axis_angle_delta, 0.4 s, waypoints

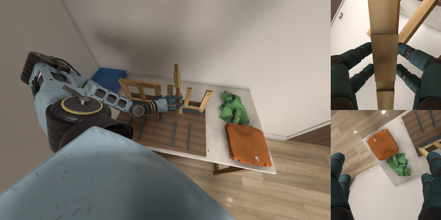R 412 -157 615, 0 0 -100, 0 100 0, 112, tips 19 -66 131, 19 66 131, -19 66 131, -19 -66 131. L 426 236 207, 91 -36 -23, 18 80 -57, 27, tips 19 20 130, 19 -23 131, -19 -23 131, -19 21 130. Base. Head 41 56. Camera 106 48 663, 42 36 -83, 65 -76 0

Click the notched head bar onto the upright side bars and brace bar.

right position: 0.0 0.0 0.0; rotation: 0.88 -0.41 0.22 0.1
left position: 4.7 -4.2 2.8; rotation: -0.79 -0.14 0.60 34.5; gripper: 1.2; thumb: 0.0 -3.0 -1.5; index: 0.0 4.4 -2.8; middle: 0.0 4.4 -2.8; ring: 0.0 -4.2 -2.7
base: 0.0 0.0 0.0
head: -0.1 -0.1
